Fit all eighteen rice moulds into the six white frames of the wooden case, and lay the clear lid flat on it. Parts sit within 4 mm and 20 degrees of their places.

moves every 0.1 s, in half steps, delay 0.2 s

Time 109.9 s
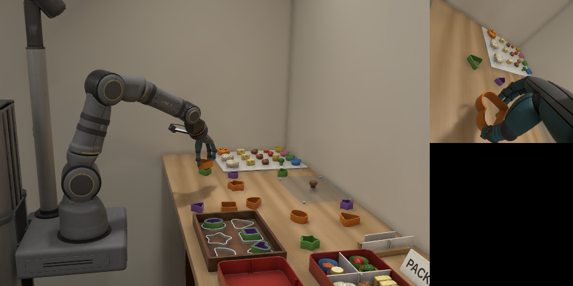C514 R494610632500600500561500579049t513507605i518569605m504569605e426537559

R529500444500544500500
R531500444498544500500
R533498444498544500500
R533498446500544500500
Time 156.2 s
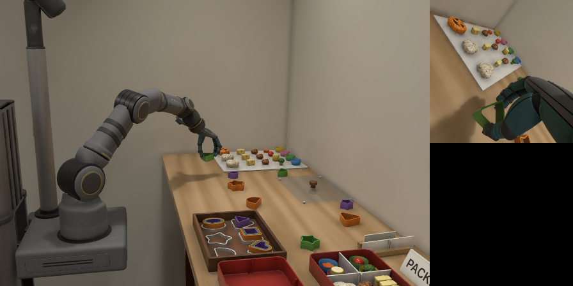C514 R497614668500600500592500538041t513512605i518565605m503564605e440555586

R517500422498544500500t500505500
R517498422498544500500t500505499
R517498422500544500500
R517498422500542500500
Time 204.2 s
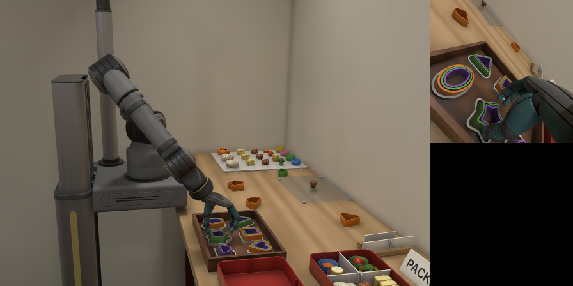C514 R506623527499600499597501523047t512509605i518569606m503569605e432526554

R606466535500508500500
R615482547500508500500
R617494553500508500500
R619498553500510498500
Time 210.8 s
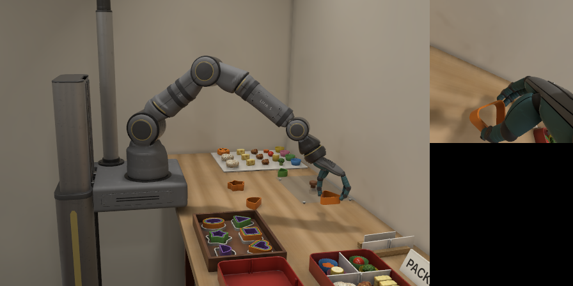C514 R584614560500600501590500456048t512506605i517567605m503567606e495527593

R436498489498542500500
R436500489498542500500
R436500489500542502500
R436500487500544502500
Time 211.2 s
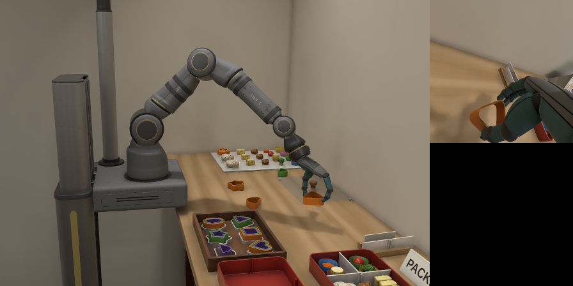C514 R574614559500600500577500436048t512506605i517567605m503567606e493524602

R436500487500544502500
R436500487500544500500
R436500487500542502500
R436500487500542502500
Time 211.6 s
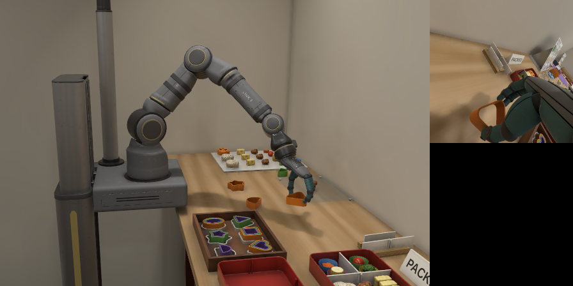C514 R560614556500600501553500415048t512506605i517567605m503567606e489524614

R438498489498544502500
R440498489498544500500
R440500487498542500500
R442500485500542500500
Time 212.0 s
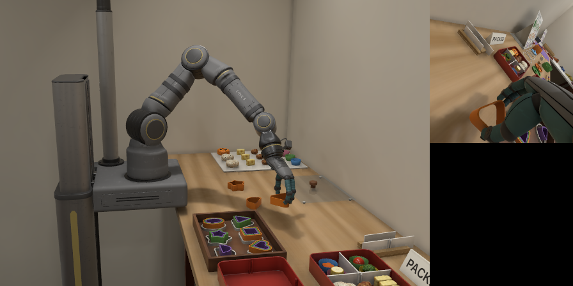C514 R550614555500600501531500405048t512506605i517567605m503567606e487524619

R444500485500544502500
R444500487500544502500
R440504487500544502500
R436506487500542500500
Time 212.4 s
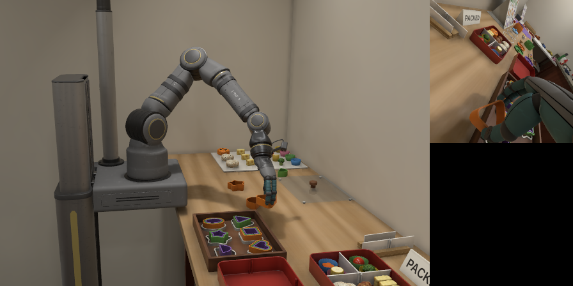C514 R537614552500600500500500400048t512506605i517567605m503567606e486527625

R436516489500538500500
R442526491500532500500
R456534495500524502500
R476534498500514502500
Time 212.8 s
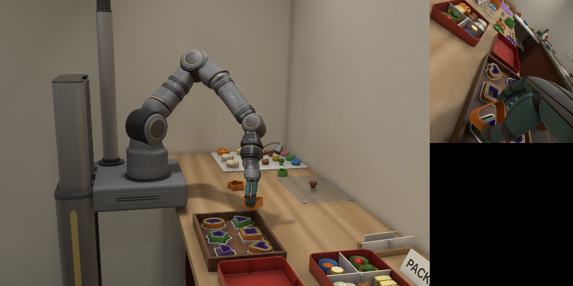C514 R527615550501600500477500403048t512506605i517567605m503567606e486528627

R490526498
hold
hold
hold
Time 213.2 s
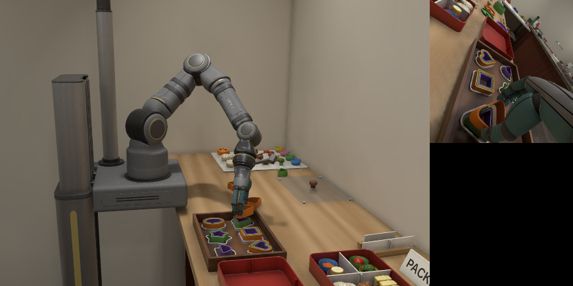C514 R521621550500600500466500406048t512506605i517567605m503567606e489531628

hold
hold
Rt501507500i501497500m500497499
R504500500
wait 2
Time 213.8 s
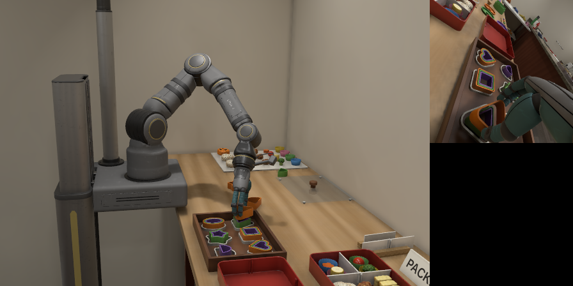C514 R521622550500600500466500406048t512506605i518567605m503567606e489531628

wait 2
R498502498
R494506496500496502500
R494510496
R498510498
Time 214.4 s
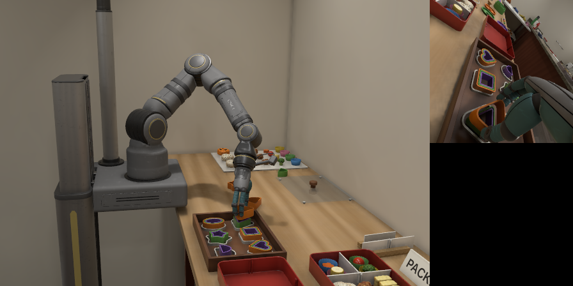C514 R521622550500600500467500406048t512506605i519567605m503567605e489531628

R500512498
R502512498
R502512498
R502512500500502500500
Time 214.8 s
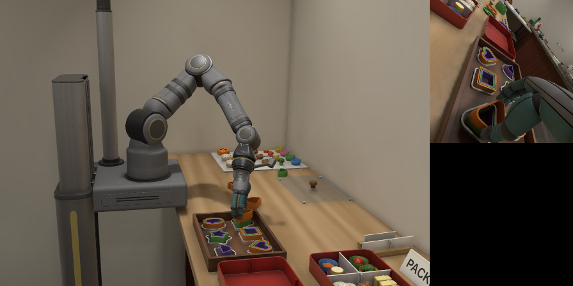C514 R521624549499600500468499405048t512506605i519567605m503567605e490532628

R502512500
R502512500
R502512498
R500514500
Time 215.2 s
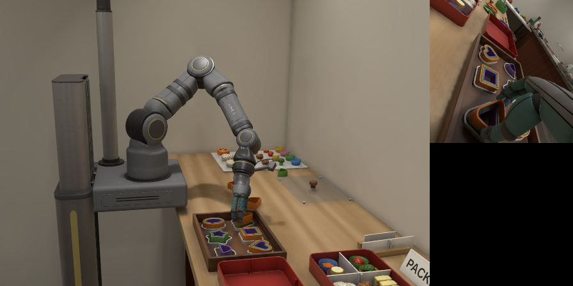C514 R521626549499600500467499405048t512506605i519567605m503567605e491533627

R500512500
R500510500
hold
hold
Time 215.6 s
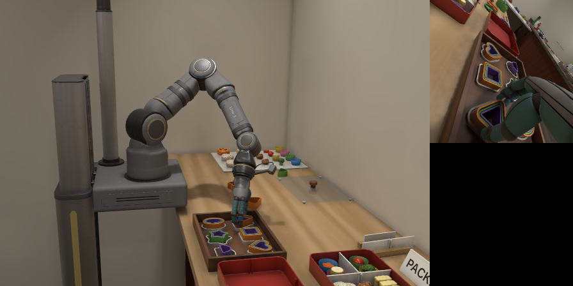C514 R521629549499600500467499406048t512506605i519567605m503567605e493535627

hold
Rt500505500i499497500
Rt500502500i500499500m500499500
Rt500499500i500501500m500501500
Rt500499500
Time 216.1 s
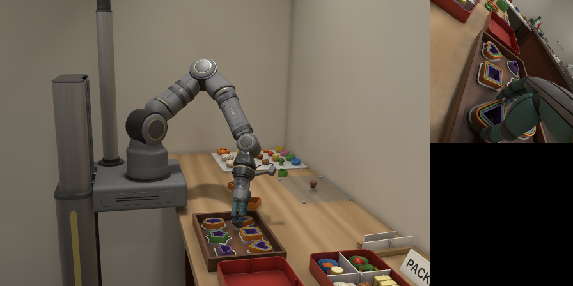C514 R521629549499600500467499406049t512506605i518567605m503567605e493535627

Rt500498500i500502500m500502500
Rt500498500i500503500m500503500
Rt500498500
Rt500499500i500504500m500504500
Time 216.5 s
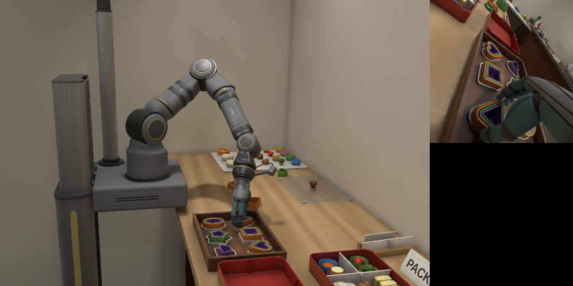C514 R521629549499600500467499406052t512504605i519569605m503569605e493535627

Rt500502500
R500490500i499502500m501502500
R502476500
R508454506500498500500e474470500
R518440518500494500500e462466504
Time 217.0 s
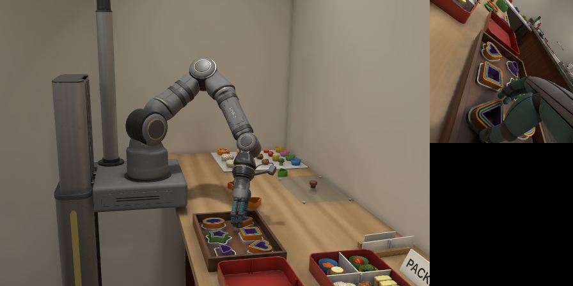C514 R521628549499600500467499406056t512504605i518573605m503573605e493534627

R539442542500486500500e458472513
R561454569500476500500e460484526
R571472593500468500500e462494532
R569488605502464500500e464498534
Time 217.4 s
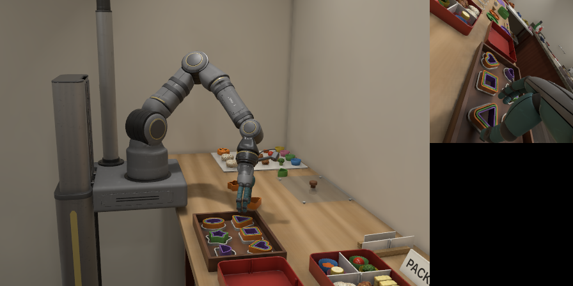C514 R525618554499600500473499404056t512505605i518573605m504573605e487529628

R555498615502462500500e460500534
R543500619502460500500
R529500622500458500500
R523500624500456500500
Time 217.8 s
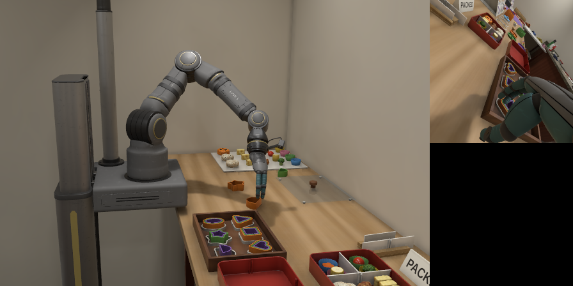C514 R538616577499600500499500400056t512505605i518573605m504573605e478528636

R519500624500456500500
R521500624502456500500
R527500622502456500500
R535500620502456500500
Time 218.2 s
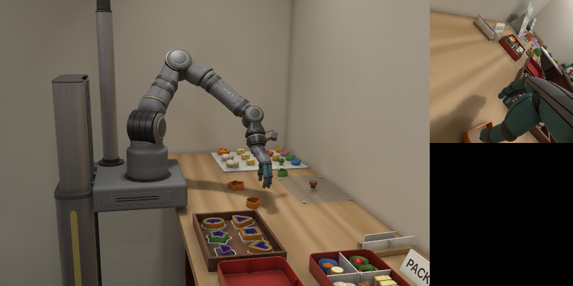C514 R542616597499600499523499403056t512505605i518573605m504573605e470528640

R541500620502458500500
R543500619502458500500
R545500619502458500500
R545500619502458500500
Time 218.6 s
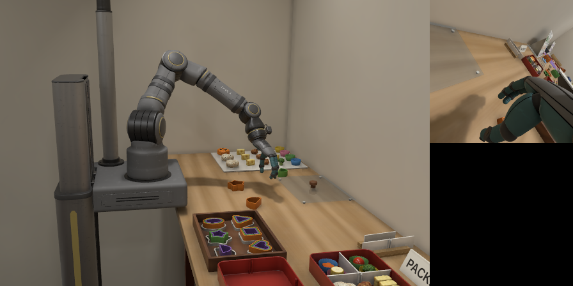C514 R548616620499600499549500413056t512505605i518573605m504573605e466529643

R545500617502458498500
R545500617502458498500
R545500617502458500500
R547500619502458500500
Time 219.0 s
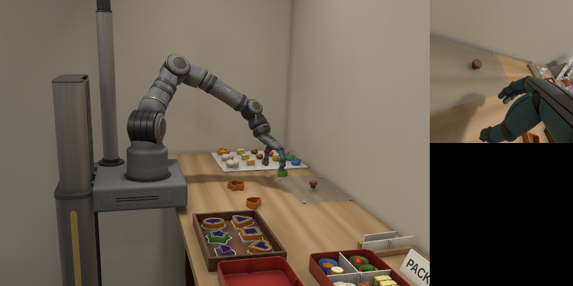C514 R557616642500600500571500429056t512505605i518573605m504573605e467532646

R547504617502458500500
R545510615502460500500
R539520596502466500500
R531532574502472500500
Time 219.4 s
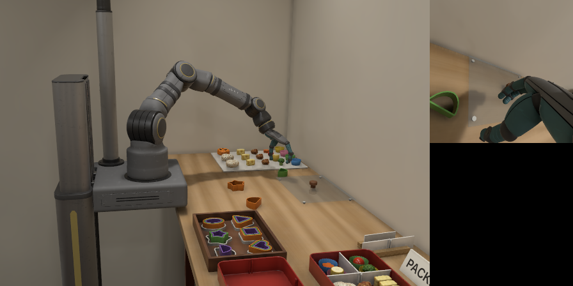C514 R565617664499600500587500450056t512505605i518573605m504573605e473538648

R519536544502482498500
R510532522
R504520506
R500508500500500500500
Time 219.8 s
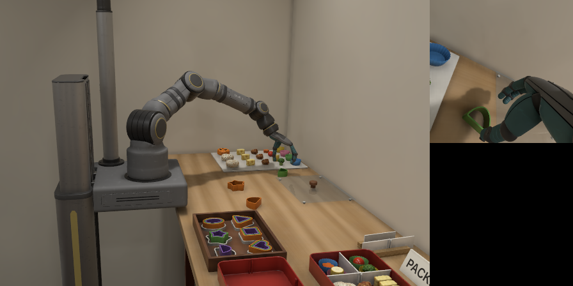C514 R570622677500600500594500465056t512505605i518573605m504573605e479547649

R500500498
R500498498
hold
hold
hold
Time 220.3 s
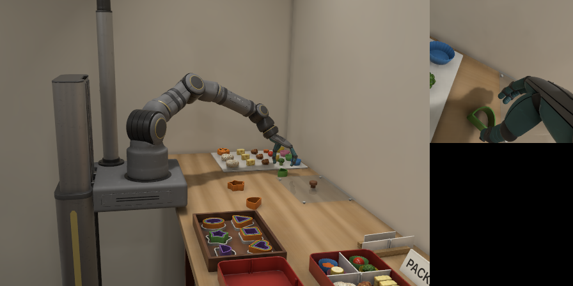C514 R570624678500600500594500465056t512505605i518573605m504573605e480549650

hold
R500498496
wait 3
R500508498t500505500i500496500m500495500
R500518498
R500530498i500496500m500495500
R502534498t501500500i500499500m500499500
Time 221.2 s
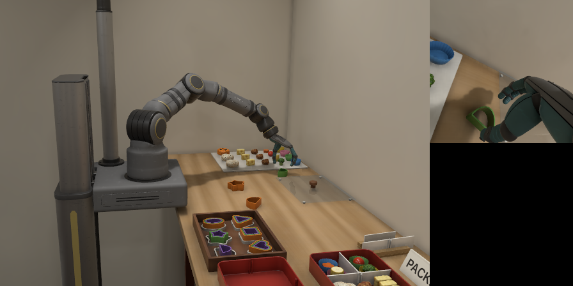C514 R570625678500600500594500465052t513507605i518571605m504571605e480550650

R502532498t500504500i500497500m500498500
R500524498t500501500i500498500m500499500
Rt500502500
Rt500506499i500496499m500498499
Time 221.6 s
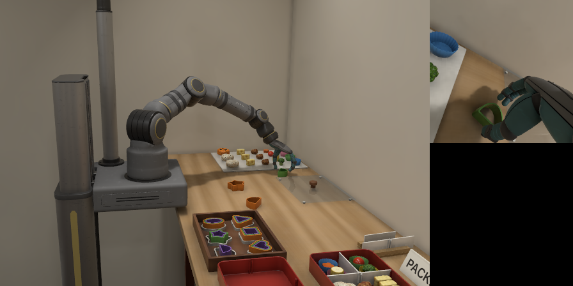C514 R570630678500600500594500465046t513509605i518569605m504568605e481552651

Rt500501500i500499500m499500500
hold
Rm500501500
R502500498t500503500i500497500m500497500
Rt500505500i500495500m500495500
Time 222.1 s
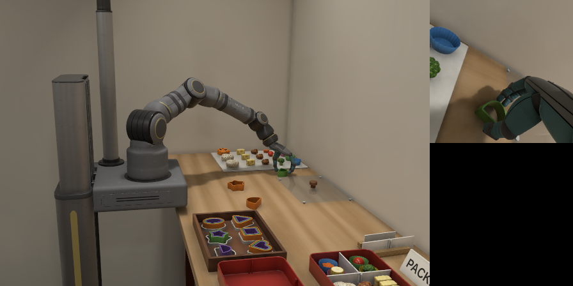C514 R570632678500600500594500465042t513512605i518567605m503567605e481553651

Rt500505500i500495500m500495500
Rt500505500i500495500m500495500
Rt500504500i500495500m500495500
Rt500499500i500499500m500495500
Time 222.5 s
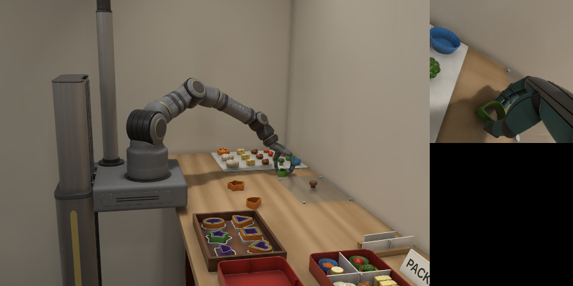C514 R570632678500600500594500465033t513517605i518562605m503562605e481553651

Rt500503499i500498499m500500499
Rt500508498i500496499m500500499
R500496498
R500486498
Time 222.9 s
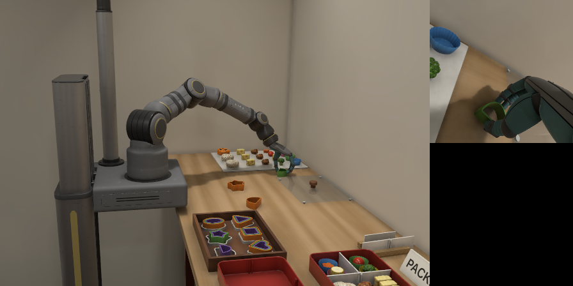C514 R570632678500600500594500465031t513517605i518560605m503560605e481553651

R500472498t501505499i500495499m500498500
R500450496
R498432490500498500500
R490414470500496500500
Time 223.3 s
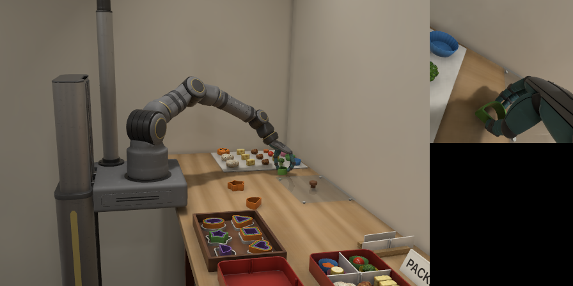C514 R570629678500600500594500465030t513518604i518560605m503561605e481552651

R481412446500494500500
R473430416500494500500
R465456398500492500500
R463480386500490500500
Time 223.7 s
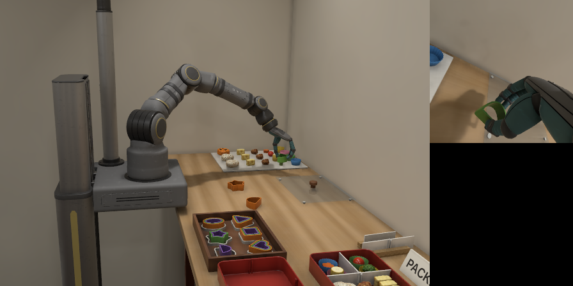C514 R568614671500600500595500468030t513518604i518560605m503560605e477541647

R463494382500490502500
R469500380498490502500
R477500376498490502500
R489500376500488500500
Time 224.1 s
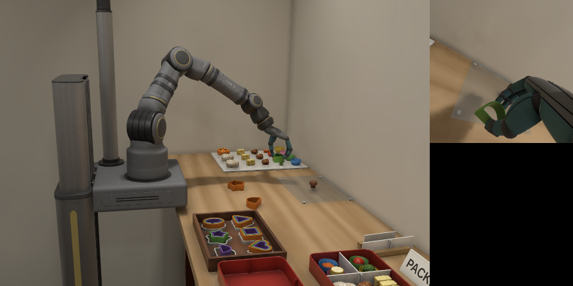C514 R561610648500600500597500474030t513518604i518560605m503560605e469523635

R503500376500488500500
R515500378500488500500
R525500378500490502500
R527498378500490502500
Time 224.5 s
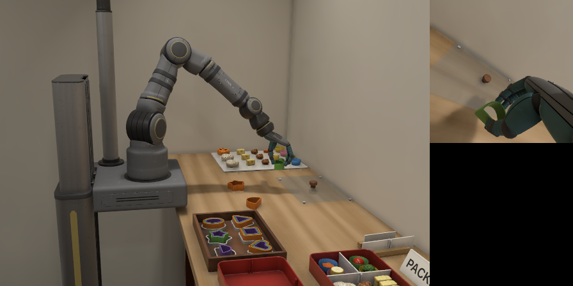C514 R560610628500600500598500481030t513518604i518560605m503560605e470518626

R527498378500492500500
R519498376500492500500
R512500374500492500500
R502498372500492500500
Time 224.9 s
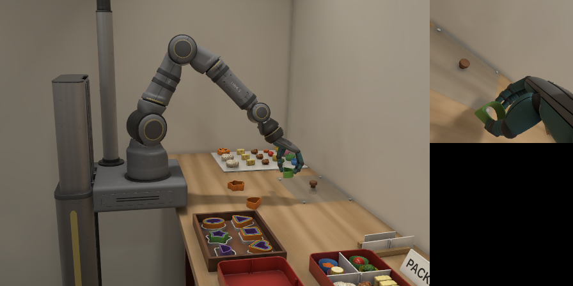C514 R564611604500600500599500488030t513518604i518560605m503560605e477514606

R494498372500492500500
R484498374500492500500
R473500378500492500500
R463500380500492500500
